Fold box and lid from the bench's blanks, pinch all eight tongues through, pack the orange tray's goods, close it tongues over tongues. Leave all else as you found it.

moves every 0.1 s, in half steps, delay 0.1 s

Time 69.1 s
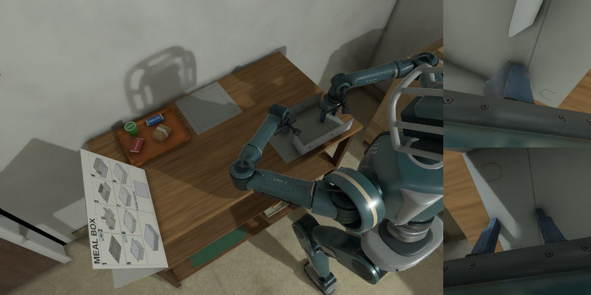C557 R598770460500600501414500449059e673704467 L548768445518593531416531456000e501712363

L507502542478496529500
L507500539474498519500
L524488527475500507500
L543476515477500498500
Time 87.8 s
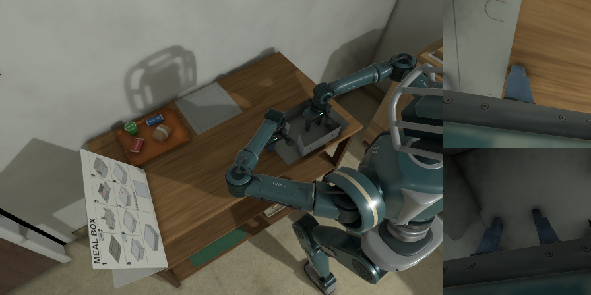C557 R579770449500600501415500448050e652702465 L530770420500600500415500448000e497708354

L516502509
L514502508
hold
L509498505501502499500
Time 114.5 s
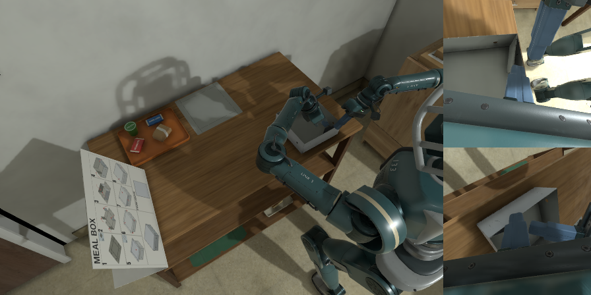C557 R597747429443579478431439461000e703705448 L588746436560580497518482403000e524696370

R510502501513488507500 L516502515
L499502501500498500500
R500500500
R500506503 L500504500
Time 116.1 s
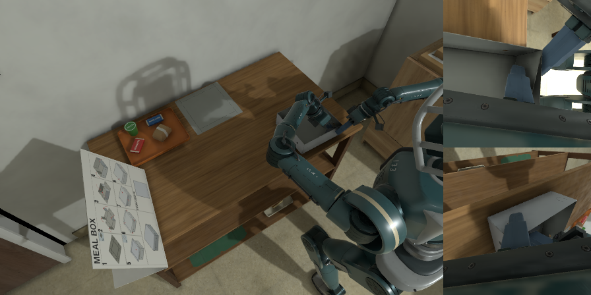C557 R600758431438577482443441443000e708710445 L595760437562578491531465411000e531703376

L501500499
R499500504 L503500497
R497500503 L501500496
R497500503
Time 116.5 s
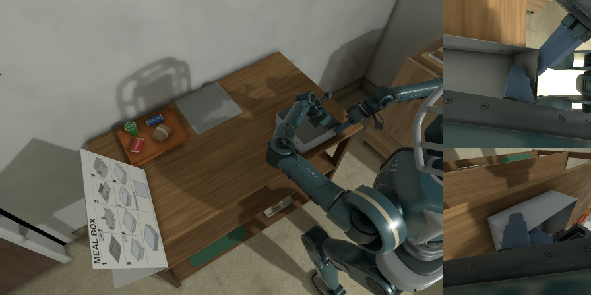C557 R599758431438577482443441443000e708710445 L596760437562578491531465411000e530703376

L501500499
R499500504 L503500497
hold
hold
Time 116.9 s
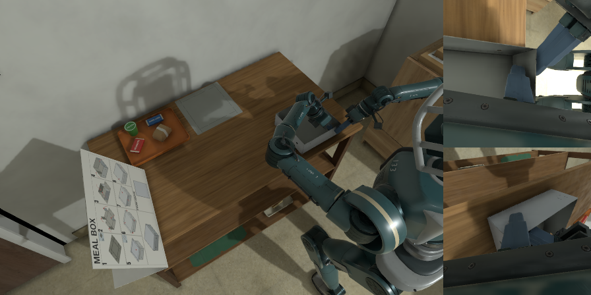C557 R599758432438577482443441443000e708710445 L596760437562578491531466411000e530703375

hold
R500500500 L500500500
R504498496e501494499 L497500506
R507496490e507490498 L492498514
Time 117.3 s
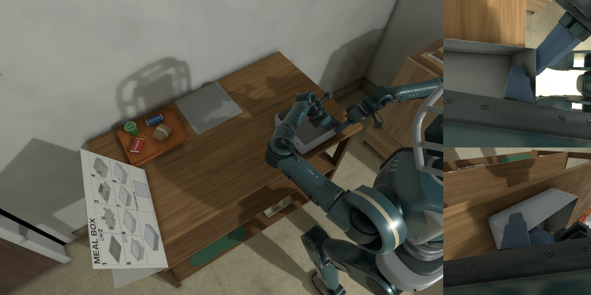C557 R599758432438577482443441443000e708710445 L596760437562578491531466411000e530703375

R508488488 L488486522
R505450491 L491440516
R503412500501500496500 L492396503503504503500
R507410525505504474500 L468404481522528512500
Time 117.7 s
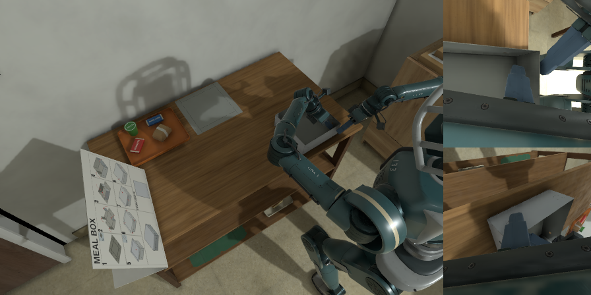C557 R600754430438577483443441443000e709708445 L594755440562578490530465411000e532701377

R510430551508508450500 L438442467539552523500
R511442565510510439500 L419466461543566527500e463450457
R514442567512512437500 L418466459542572528500
R517442567515514437500e401422506 L421466459537574531500
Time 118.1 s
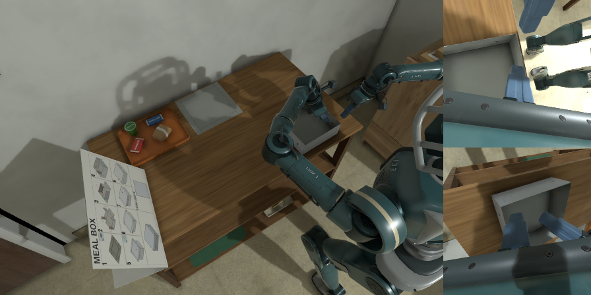C557 R602737439462592489426463444000e698696449 L583740434548588493504490401000e526689371

R515448563515512440500e404428498 L421466459531574531500
R509466541508508461500 L419466461525576532500
R505488515504504484500 L419464461522580532500
L421466459515580533500
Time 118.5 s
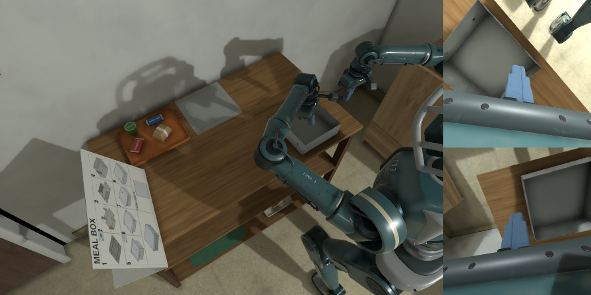C557 R605727451499600499414498448000e680682450 L566733426523597497451508413000e520682361

L426468462511574532500e484472461
L454480476505548521500
hold
L499500499
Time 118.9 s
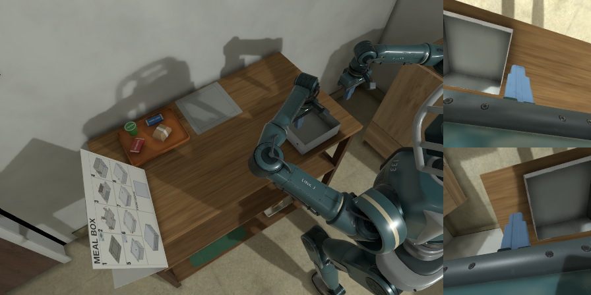C557 R605727451500600500414500449000e680682450 L552727418501600501415501448000e516677353

hold
L500500500
B501502500
B502505500
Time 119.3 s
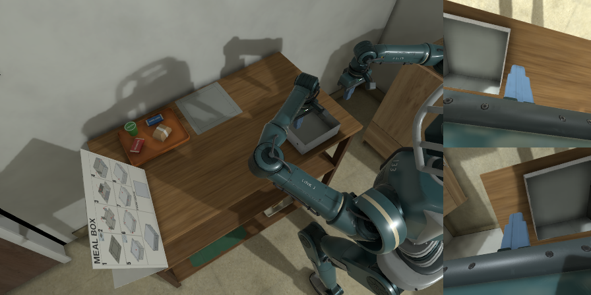C557 R605727451500600500414500449000e680682450 L552726418500600500414500449000e516677353

B503510500
B504514500
B506518500
B507521500
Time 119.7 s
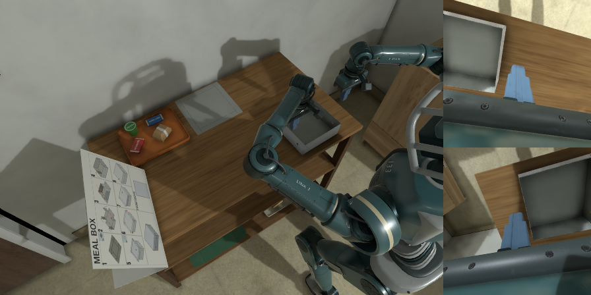C557 R600727450500600500414500449000e676682449 L547727417500600500414500448000e512677352

B508524500
B508527500
B509530500
B510533500
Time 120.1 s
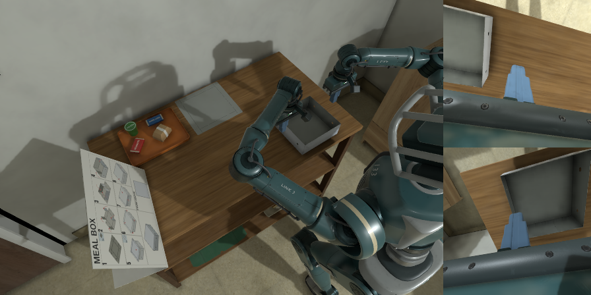C557 R590727447500600500414500449000e666682446 L536727415500600500414500448000e502677350

B511535500
B511537499
B512538499
B512539500
